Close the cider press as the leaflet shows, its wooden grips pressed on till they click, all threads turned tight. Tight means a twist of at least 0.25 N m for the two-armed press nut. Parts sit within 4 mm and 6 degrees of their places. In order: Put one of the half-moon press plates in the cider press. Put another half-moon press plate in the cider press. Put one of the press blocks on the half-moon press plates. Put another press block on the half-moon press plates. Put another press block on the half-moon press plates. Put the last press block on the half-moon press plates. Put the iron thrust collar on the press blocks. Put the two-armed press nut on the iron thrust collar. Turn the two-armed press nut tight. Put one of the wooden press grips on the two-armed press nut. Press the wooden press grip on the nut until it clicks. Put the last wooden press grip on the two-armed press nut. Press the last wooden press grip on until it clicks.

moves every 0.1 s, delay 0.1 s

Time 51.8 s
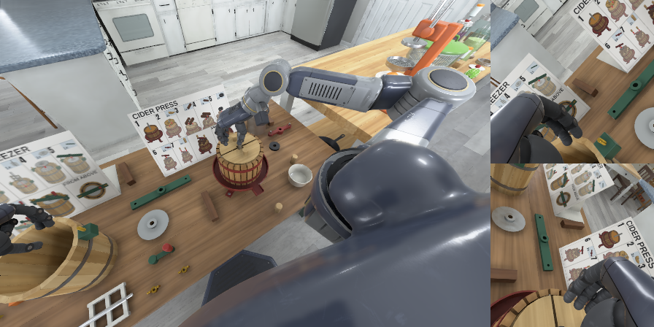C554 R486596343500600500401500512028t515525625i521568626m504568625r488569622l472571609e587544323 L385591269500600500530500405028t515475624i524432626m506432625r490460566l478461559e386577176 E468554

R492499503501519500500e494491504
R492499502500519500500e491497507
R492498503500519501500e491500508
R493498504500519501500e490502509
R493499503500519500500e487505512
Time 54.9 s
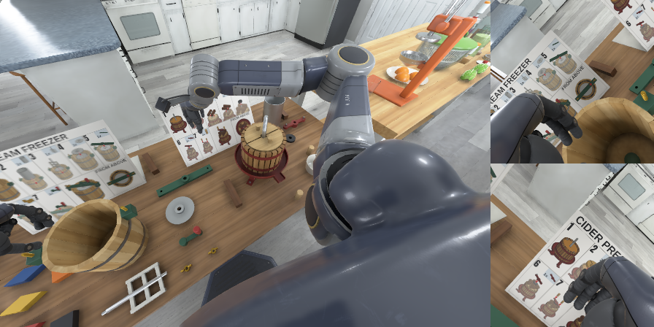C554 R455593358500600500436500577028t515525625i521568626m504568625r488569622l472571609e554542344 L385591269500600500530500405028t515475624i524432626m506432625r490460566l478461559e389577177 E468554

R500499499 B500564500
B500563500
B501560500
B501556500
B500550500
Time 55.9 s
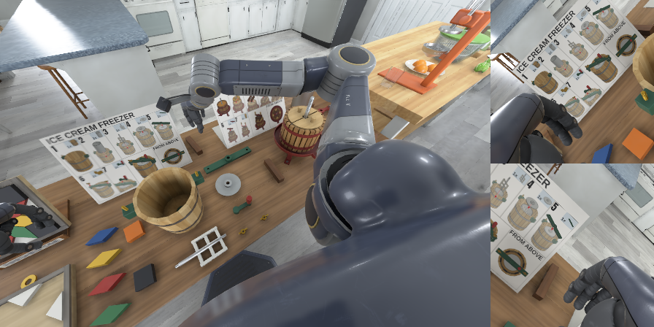C554 R456593359500600500436500577028t515525625i521568626m504568625r488569622l472571609e553542343 L386591270500600501530500405028t515475624i524432626m506432625r490460566l478461559e388577177 E468554

hold
hold
R500499498
hold
hold
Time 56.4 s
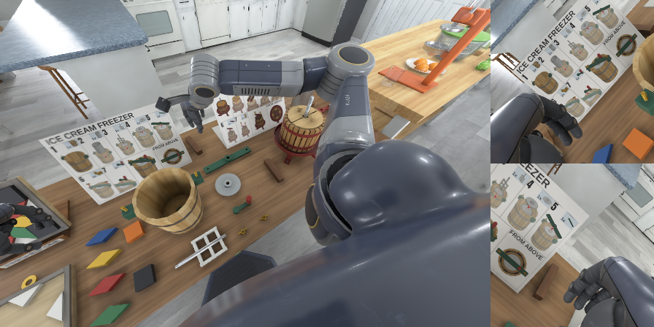C554 R455593358500600500436500577028t515525625i521568626m504568625r488569622l472571609e551542342 L385591269500600500530500405028t515475624i524432626m506432625r490460566l478461559e386577176 E468554

hold
hold
hold
Rt500494501i500509500m500503501
Rt499475501i500528498m500517501r500509500l500504500
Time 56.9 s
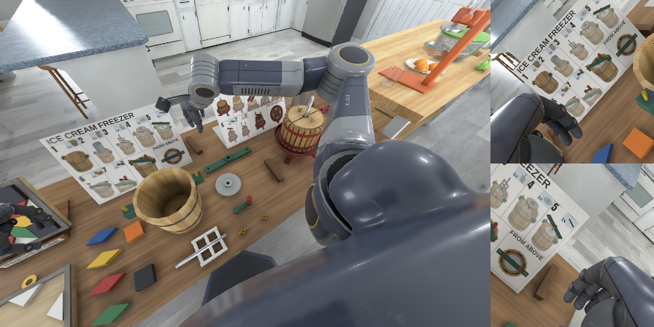C554 R455593358500600500436500577028t515525625i521569626m504568625r488569622l472571609e551542342 L385591269500600500530500405028t515475624i524432626m506432625r490460566l478461559e386577176 E468554

Rt498457495i500545491m500536497r500525500l500513499
Rt499451484i500547483m500549487r500544492l496536490
Rt500464482i499530486m500542484r500547484l497546478
Ri500516489l498532481
Rt502494494i500506495m500510493r500514492l502514488
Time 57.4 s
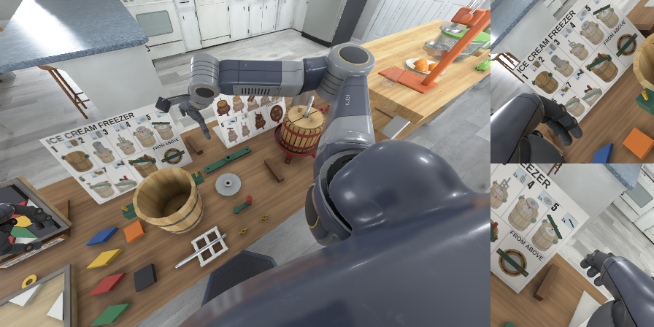C554 R455593358500600500436500577096t514468611i521625610m504624613r487620612l469615594e551542342 L385591269500600500530500405028t515475624i524432626m506432625r490460566l478461559e386577176 E468554

Rt501497497r500507495l501507492
R500500500
R497507505t500499499
R492516512l500501499
R487525519
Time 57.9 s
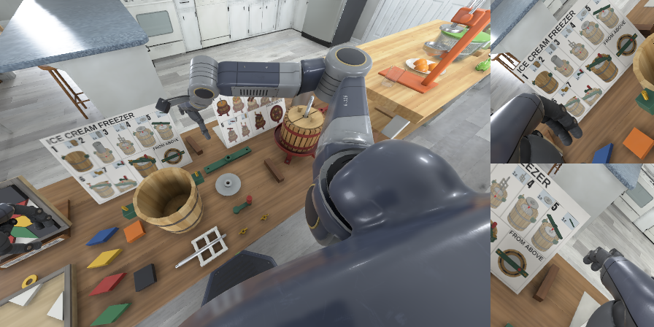C554 R454595360500600500436500577096t515464606i521630607m503630608r487631604l469625583e551543342 L385591269500600500530500405028t515475624i524432626m506432625r490460566l478461559e386577176 E468554

R484530523
R483533526e481519504
R481535528e478518503
R480536529
R480536528
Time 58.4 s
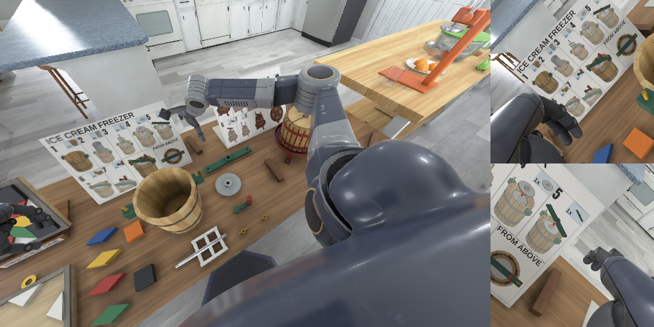C554 R444613374501600499436501577096t515464606i521630607m503630608r487631604l469625583e541552344 L385590269500600500530500405028t515475624i524432626m506432625r490460566l478461559e386577176 E468554

R481537529
R481537529e469523496
R481537528e468522493
R482536526e464523491
R486534521501500501500e469523489
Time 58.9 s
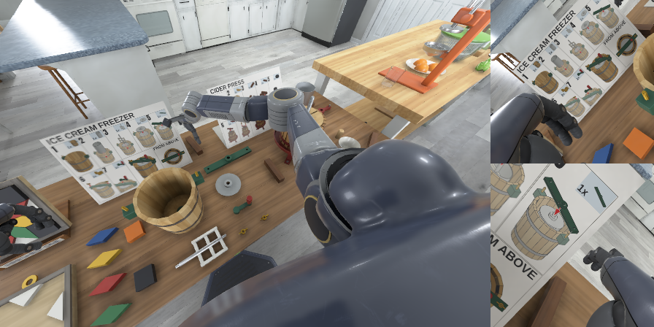C554 R433634389501600499436501577096t515464606i521630607m503630608r487631604l469625583e525565343 L386591269500600500530500405028t515475624i524432626m506432625r490460566l478461559e386577176 E468554

R489531516e472520488
R494526509
R497520504
R500511502
hold
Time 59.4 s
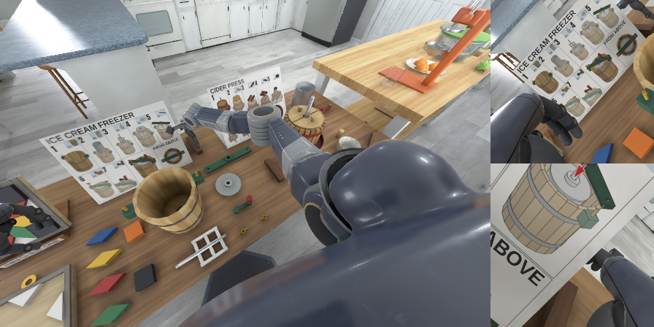C554 R429648395500600500436500577096t515464606i521630607m503630608r487631604l469625583e511575337 L386590269500600500530500405028t515475624i524432626m506432625r490460566l478461559e386577176 E468554

hold
R501499499
R501500499
R501510499
R501520499t500503503i500497503m501497503r500497503l501497504
R501522499t500510509i500488510m501489510r500488510l503490511
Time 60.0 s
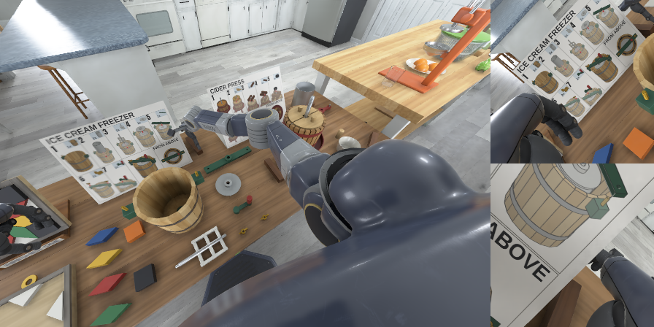C554 R429652396500600500436500577096t515464606i521629607m504630608r487631604l469625583e511576337 L386591269500600500530500405028t515475624i524432626m506432625r490460566l478461559e386577176 E468554

R501518499t500512509m500488509l502490511
R502511499t500510507i500488509m500487509r500488509l501489510
Rt500507504i500496503m500494504r500495503l500495504
Rt500500501i500499500m500500499r500495503l500497502
Rt500500499i500497501m500500499
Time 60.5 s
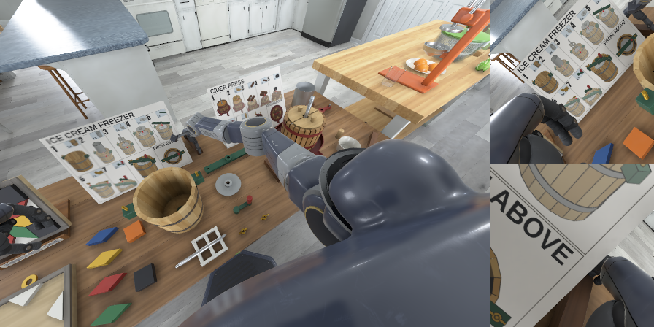C554 R428658396500600500436500577096t515473615i521619617m504618620r487616616l472611597e507581334 L386591269500600500530500405028t515475624i524432626m506432625r490460566l478461559e386577176 E468554

Rt500501499m500499499
Rt500507503i500493504m500495503r500496503l500497502
Rt499505503i500490505m500493504l500496503
R501499499t498504502i499488505m500491503
R501499499t498505502i499488505
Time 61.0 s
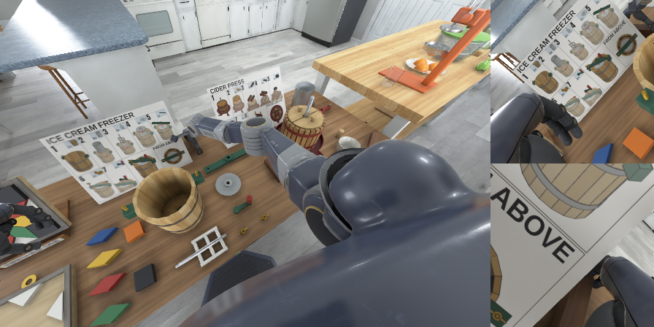C554 R428658396500600500436500577096t516476617i521619617m504618620r488610620l472608600e507581334 L386591269500600500530500405028t515475624i524432626m506432625r490460566l478461559e386577176 E468554

R501491499t498506502m500492502
R501479499t498507502i500487505
R501467500e511481510
R502459499t498508503i500486506m501490503e513477511
R502451499500501500500t498509503i500485506e512474511
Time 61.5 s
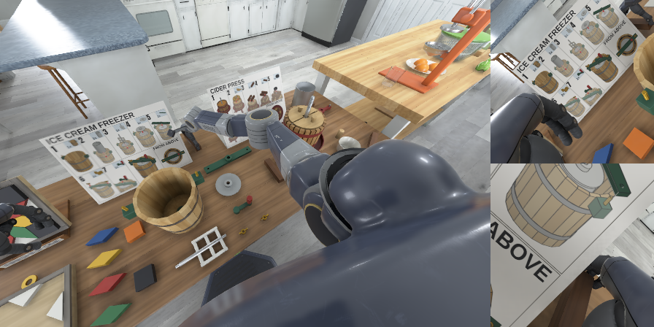C554 R428649395500600500436500577096t516478617i521619617m504618619r488610620l472607600e511577336 L386591269500600500530500405028t515475624i524432626m506432625r490460566l478461559e386577175 E468554

R502446498e512472510
R503444493499502500500t498511504i499484506e513470509
R506445487t498512504i499483506m500489502e516471508
R509448480500502500500e519471507
R512452473e523473505
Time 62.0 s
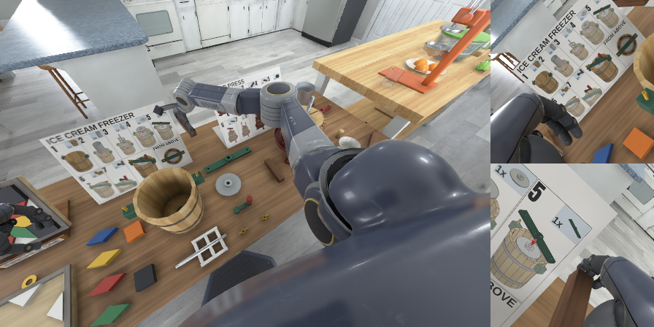C554 R430620392500600500438500579096t515477617i522618617m505617620r488610620l472607600e519561342 L386591269500600500530500405028t515475624i524432626m506432625r490460566l478461559e386577176 E468554

R515458465499501500500e522476504
R516461462499502500500e521476502
R517464459e519476500
R516464459499501500500e518475498
R516464458499501500500e515477497
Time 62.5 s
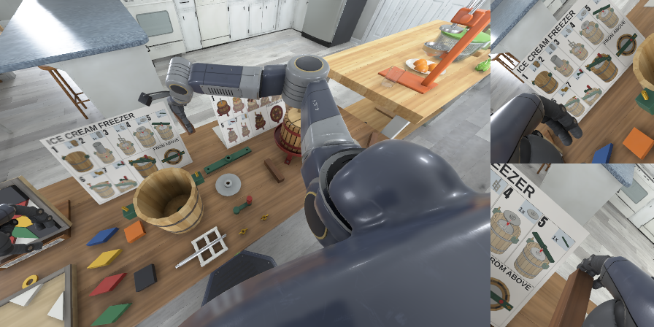C554 R438598372500600501441499580096t515477617i522618617m505617620r488610620l472607600e532547344 L386591269500600500530500405028t515475624i524432626m506432625r490460566l478461559e386577176 E468554

R517464458499502500500e513477496
R517465459e511475494
R516466461499501499500e507482495
R514469465e503497499
R511474471e500503501
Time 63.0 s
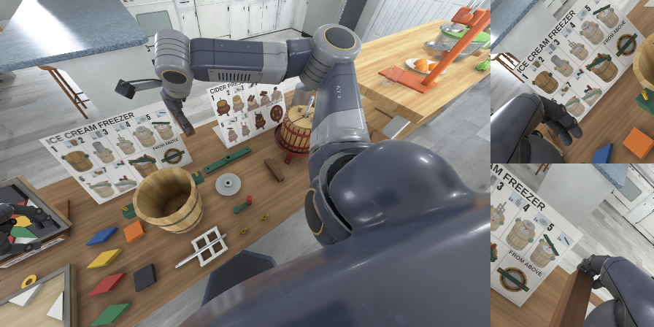C554 R446580351500600501443499582096t515477617i522618617m505617620r488610620l472607600e540534342 L385591269500600500530500405028t515475624i524432626m506432625r490460566l478461559e386577176 E468554

R507485482499500500500e499503501
Rt499512504i499483507m500490503
hold
hold
hold
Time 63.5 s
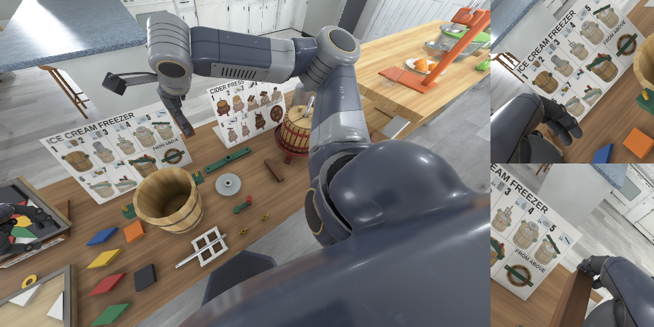C554 R449575345500600500443500582096t515477617i522618618m504617620r488610620l472607600e540535342 L385591269500600500530500405028t515475624i524432626m506432625r490460566l478461559e386577176 E468554

Re496508502
Re494520505
R501499500e493522505
R501499500e496514503
Rt498511503i499482506
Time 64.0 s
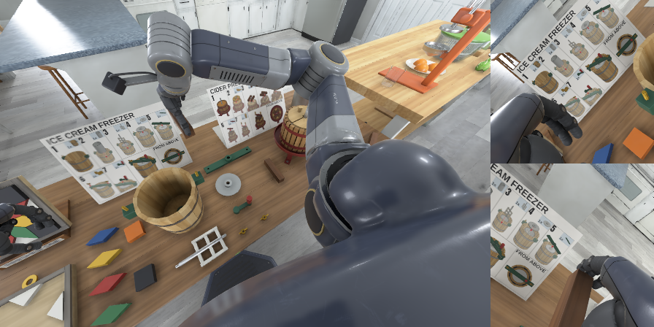C554 R448575345500600499443500582096t516477617i522618618m504617620r488610620l472607600e539541344 L385591269500600500530500405028t515475624i524432626m506432625r490460566l478461559e386577176 E468554

hold
hold
hold
B500496500
B500489500
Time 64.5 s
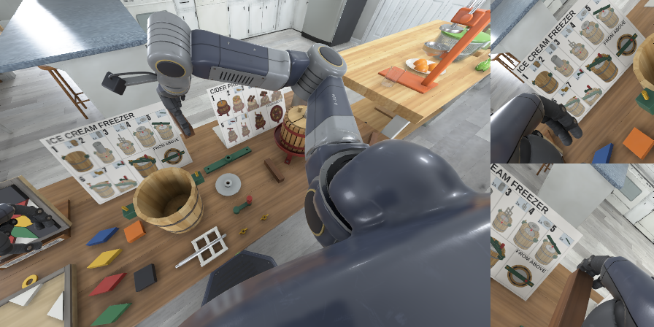C554 R449575345500600500443500582096t516477617i522618617m504618620r488610620l472607600e538542344 L386591269500600500530500405028t515475624i524432626m506432625r490460566l478461559e386577176 E468554

Rt498510503i499481506m500489502 B500482500
B500475500
B500468500
B500461500
B499456499
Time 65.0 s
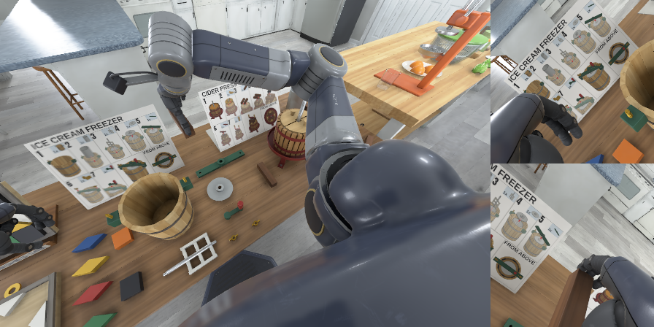C554 R449575345500600500443500582096t516477617i522618617m504617620r488610620l472607600e537543343 L386591269500600500530500405028t515475624i524432626m506432625r490460566l478461559e385577175 E468554

Rt497509503i499480507m501489503 B499451499
B500446500
B500441500
B499437500
B499434499
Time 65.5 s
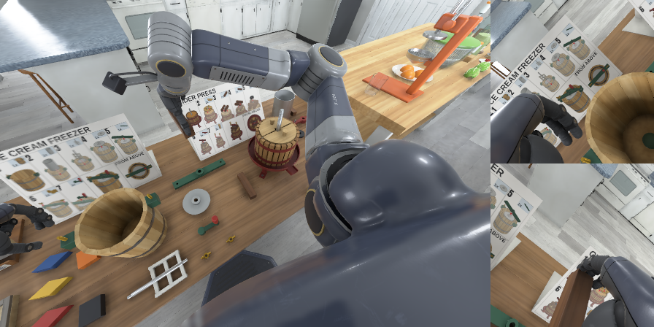C554 R449575345500600500443500582096t515476617i522617617m505617620r488610620l472607600e536543342 L386591269500600500530500405028t515475624i524432626m506432625r490460566l478461559e384577174 E468554

B500431499
B500429500
B499428500
B499428499
B500429499
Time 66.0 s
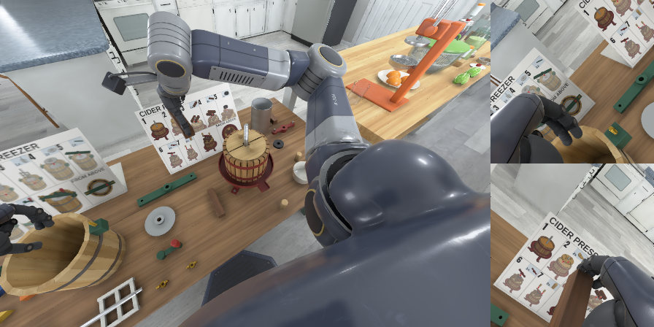C554 R449575345500600500443500582096t515476617i522617617m505617620r488610620l472607600e535542342 L386591269500600500530500405028t515475624i524432626m506432625r490460566l478461559e383577173 E468554

B500430500
B499431500
B499433500
B500437499
B500441499
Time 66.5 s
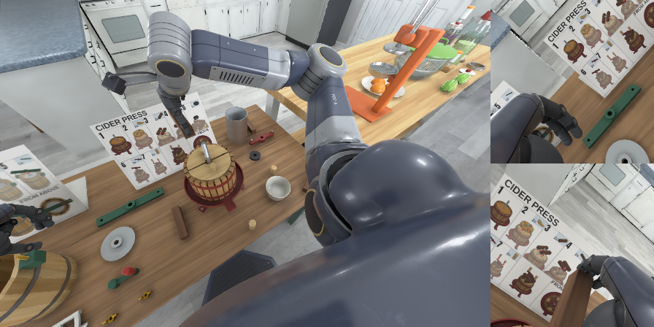C554 R448575345500600500443500582096t515476617i522617617m505617620r488610620l472607600e535542342 L385591269500600500530500405028t515475624i524432626m506432625r490460566l478461559e383577174 E468554

Rt497508503i499480507 B500445500
B499450500
B499456500
B500462500
Rt498509503i499482506m500491502 B500468500
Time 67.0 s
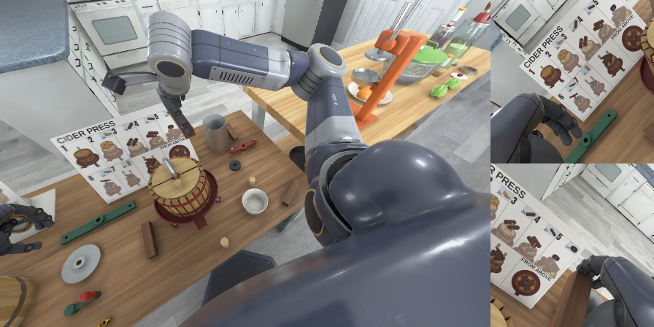C554 R448575345500600499443500582096t515475617i522617618m505616620r488610620l472607600e536542342 L385591269500600500530500405028t515475624i524432626m506432625r490460566l478461559e384577174 E468554

B500474499
B500481500
B500488500
hold
hold
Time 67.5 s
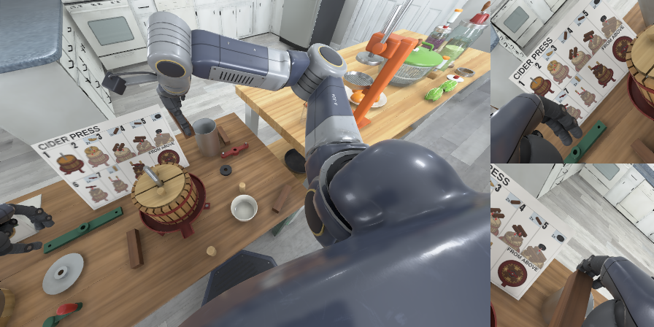C554 R448575345500600499443500582096t515475617i522617618m505616620r488610620l472607600e537542343 L385591269500600500530500405028t515475624i524432626m506432625r490460566l478461559e385577175 E468554

hold
Rt499508502i498482506
hold
hold
Rt497508503i499480507
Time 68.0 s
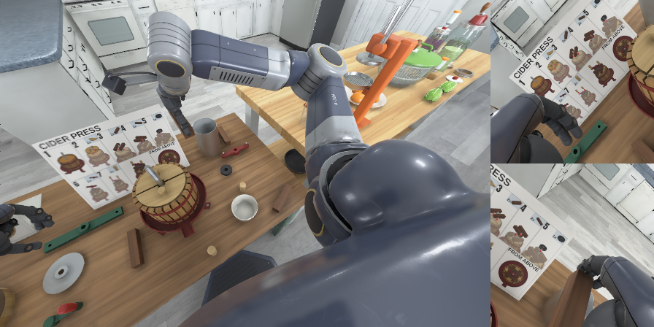C554 R449575345500600500443500582096t516477617i521618618m504617620r488610620l472607600e538542344 L385591269500600500530500405028t515475624i524432626m506432625r490460566l478461559e386577176 E468554

hold
hold
E508500
E532500
E564500
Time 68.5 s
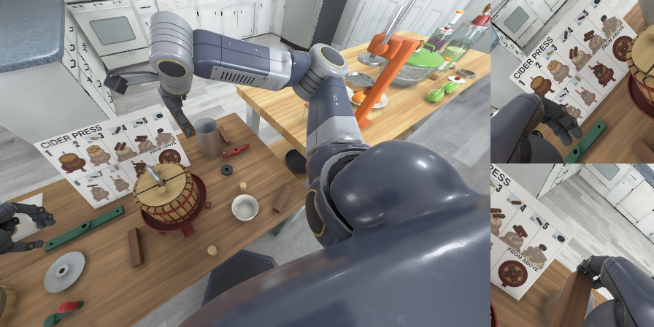C554 R451575346500600500444500583096t515475617i521617618m504616620r488610620l472607600e540542343 L386591271500600500529500404028t515475624i524432626m506432625r490460566l478461559e385577178 E469554

E594500
E611500
E609500
E587500
E553500
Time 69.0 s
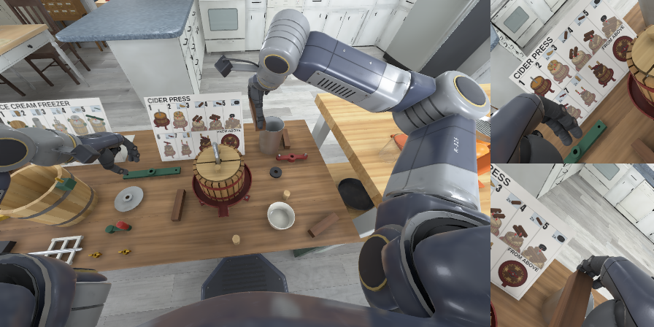C554 R517575354500600500496500600096t515475617i521617618m504616620r488610620l472607600e592542305 L423591323500600500474500403028t515475624i524432626m506432625r490460566l478461559e374577244 E500554

hold
hold
hold
hold
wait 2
R495505495
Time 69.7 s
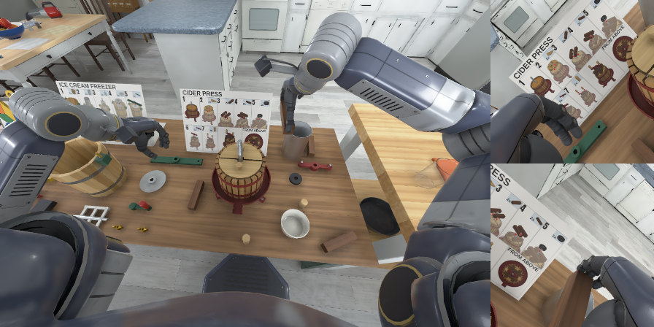C554 R528575352500600500505500600096t515475617i521617618m504616620r488610620l472607600e598542296 L432591330500600500466500406028t515475624i524432626m506432625r490460566l478461559e375577255 E505554

R488511490
R482516486t497508502i499481506
R478519483500501500500m501492502
R473524480500502500500i499482506
R470527479t497508503i499479507m501490502e477504515
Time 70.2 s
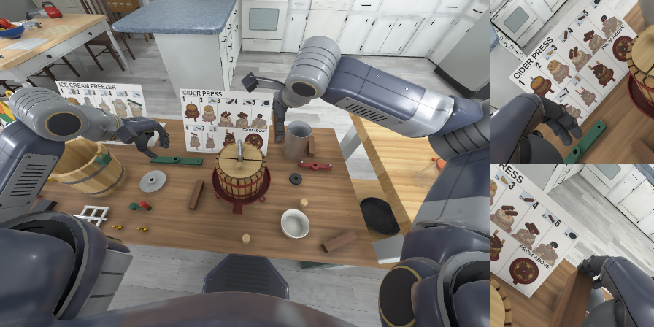C554 R521582346500600500505500600096t515476617i521617618m504617620r488610620l472607600e594545299 L432591330500600500466500406028t515475624i524432626m506432625r490460566l478461559e375577255 E505554

R469528479500501500500e476505515
R472527481
R477526486
R483523490501501500500i499481506m500491502
R488518494
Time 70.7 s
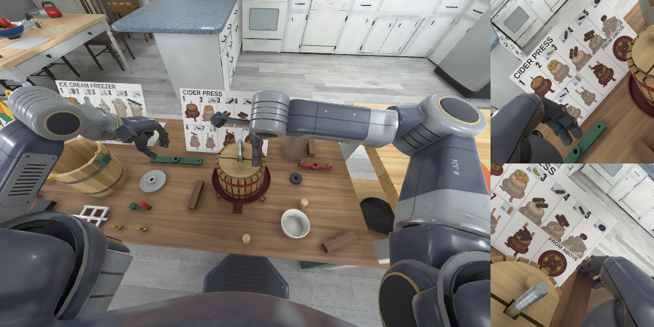C554 R505596337500600500507500600096t515475617i522617618m505616620r488610620l472607600e582549307 L432591330500600500466500406028t515475624i524432626m506432625r490460566l478461559e376577255 E505554

R493513497500500500500t498508502i499482506m500492502
R497507498
hold
Rt498508502i499480506m500490502
Ri499479507
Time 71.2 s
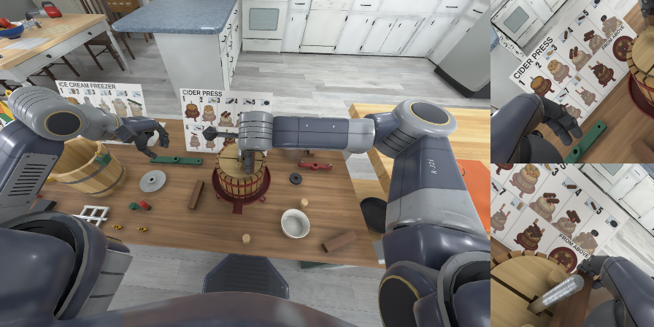C554 R501603335500600500508500600096t515477617i522617618m505617620r488610620l472607600e578552309 L432591330500600500466500406028t515475624i524432626m506432625r490460566l478461559e376577255 E505554

hold
Rt497508503
hold
R502499500
hold
hold
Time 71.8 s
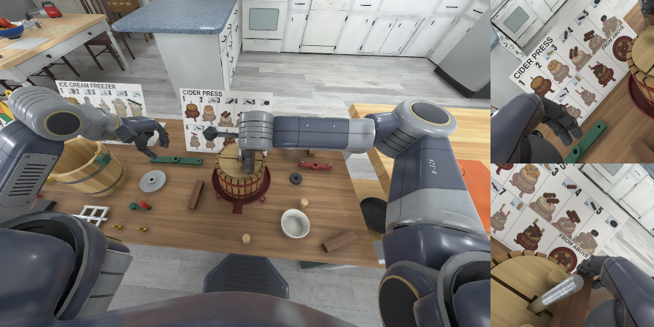C554 R501603336500600500508500600096t515476617i522617618m504616620r488610620l472607600e578552309 L432591330500600500466500406028t515475624i524432626m506432625r490460566l478461559e376577255 E505554

hold
R499501499501500503500
R498503500502500505500
R499504500502500504500
R500504499
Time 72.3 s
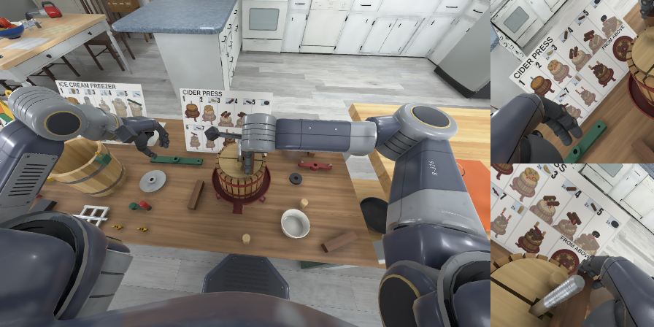C554 R500604336496600502508498600096t515476617i522617618m504616620r488610620l472607600e579554308 L432591330500600500466500406028t515475624i524432626m506432625r490460566l478461559e376577255 E505554

R501505498
R501504499t502507503i499485505m501493502e499498500
Rt498502501i500495502m500498501e500497500
Rt499499499i500501499m500501499r500501500l500501499
Rt498498498i500502498m500502498r500503499l500502498
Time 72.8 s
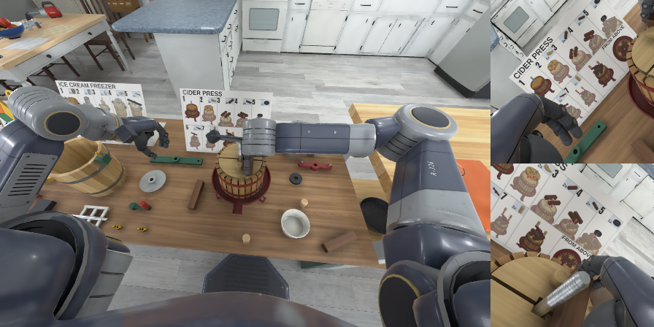C554 R500606336495600502508498600096t516475617i522618617m505617620r488610620l472607600e580554308 L432590330500600500466500406028t515475624i524432626m506432625r490460566l478461559e376577255 E505554

Rt500497498i500503498m500503497r500504498l500504497
Rt500496497i500504498m500504497r500505497l500505497
Rt499492493i500509493m500509492r500513490l499512490
Rt500494494i499506495m500507494r500511491l498512489
Rt500498496i499503496
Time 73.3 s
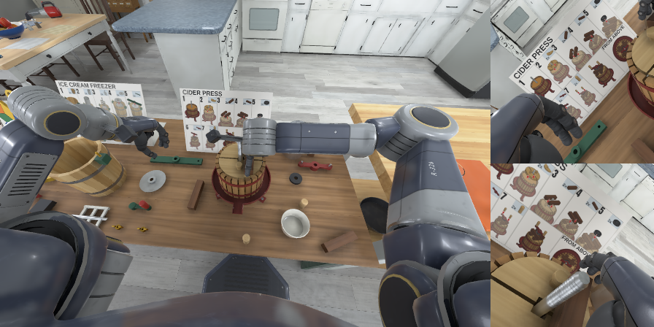C554 R500605336495600502508498600096t515466609i522627611m505626612r487623611l471620590e580554308 L432590330500600500466500406028t515475624i524432626m506432625r490460566l478461559e375577255 E505554

Rt500501499r500505496
hold
Rt500501501l500501499
hold
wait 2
R501493499 L504510498500499500500t500504500i500496500m500496500
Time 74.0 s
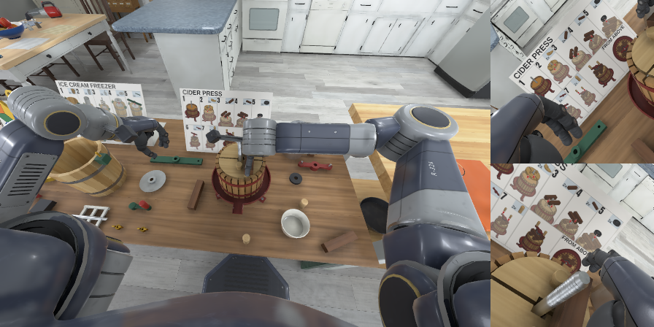C554 R500606336495600502508498600096t515467609i521627609m505627611r487628607l470623586e580554308 L432590330500600500466500406028t515475624i524432626m506432625r490460566l478461559e375577255 E505554

R503487498 L507522496500498500500t500512500i500488500m500487500
R513485497 L509530495500497500500t500520500i500480500m500480500
R525486496 L511535495500496500500t500524500i500476500m500476500e509521489
R536488493 L513540494500495500500t500525499i500476499m500475500e511523487
R543491489499499499500 L514544493501494501500t500518498i500484498e514527486
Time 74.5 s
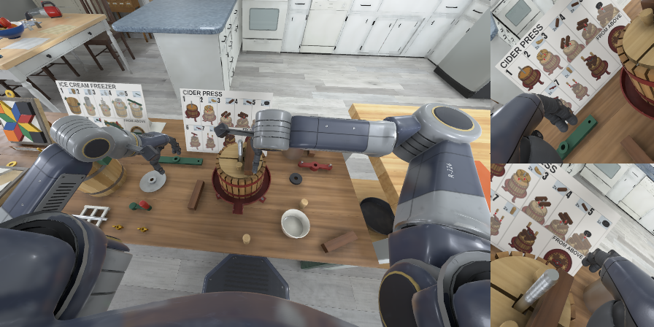C554 R508600335495600503508498600096t515467609i521627609m505627611r487628607l470623586e585553306 L436606328501600500471500404077t515499625i524406626m506407626r490460566l478461559e379586252 E505554

R546494487499498499500 L514545493501494501500m500491499e516529485
R547496486499497499500 L513544494500494500500e517526485
R548499484499497498500 L512544494500494500500i500497499e518524484
R548501483499498498500 L511543495500495500500e517521485
R547501484500498499500 L509537496501497500500e510511489
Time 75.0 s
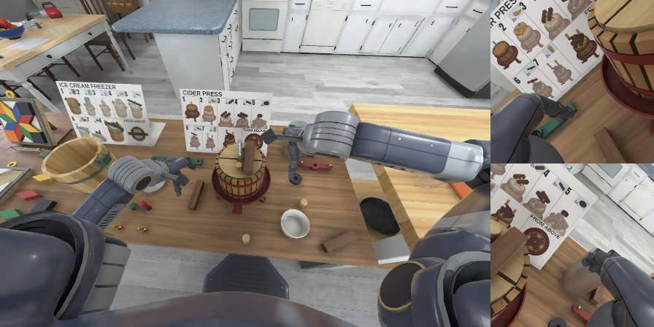C554 R533598328498600501504499600096t515467609i521627609m505627611r487628607l470623586e608552287 L442631325500600500482500402096t515512623i524397625m506394625r490460566l478461559e387600243 E505554

R546500484500497499500 L506532497501498501500e498497496
R543500485499498498500 L503525497e492489502
R539501486499498498500 L501519498e491489504
R533501488 L499511499e495493503
R526500490
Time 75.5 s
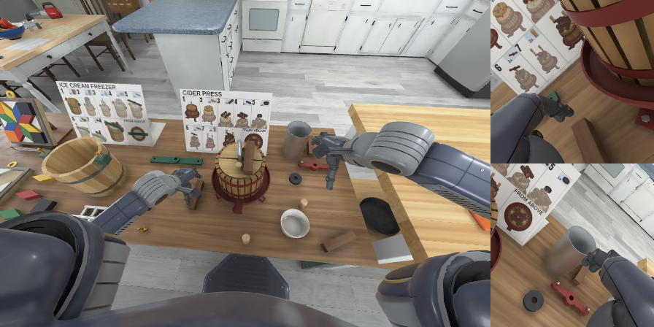C554 R556598321500600500500500600096t515467609i521627609m505627611r487628607l470623586e624556257 L445645325500600500484500401096t515512623i524396625m506394625r490460566l478461559e387599241 E505554

R515499494
hold
hold
hold
hold
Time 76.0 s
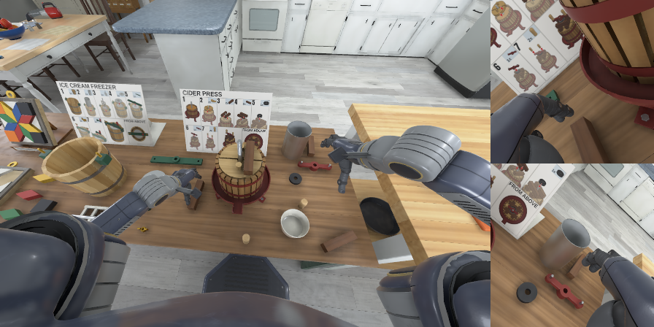C554 R562598319500600500499500600096t515467609i521627609m505627611r487628607l470623586e626558246 L445646325500600500485500401096t515512623i524396625m506394625r490460566l478461559e386599241 E505554

hold
hold
R499500499 L499499499
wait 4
Li500497499
Lt500506498i499491496m500496498r500500503l500500501
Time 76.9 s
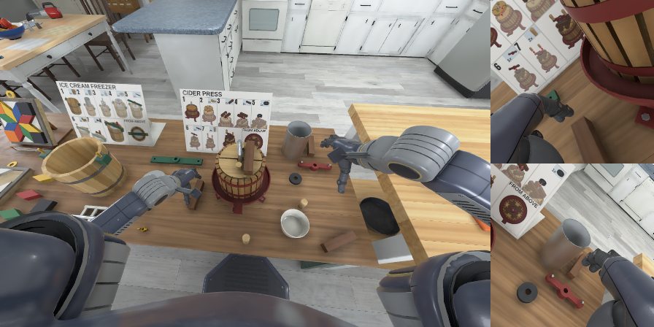C554 R561598319500600500500500600096t515467609i521627609m505627611r487628607l470623586e626558247 L444646324500600501485500401096t515512623i524396625m506394625r490460566l478461559e386599241 E505554

Lt498514493i498485492m499488494r498493526l501501514
Lt499519488i498481487m498481488r496461547l497484538
Lt501517487i498481485m498482486r496427538l493443540
Lt504510491r499424512l488420511
Lt501504496m500494495r500450491l491436486
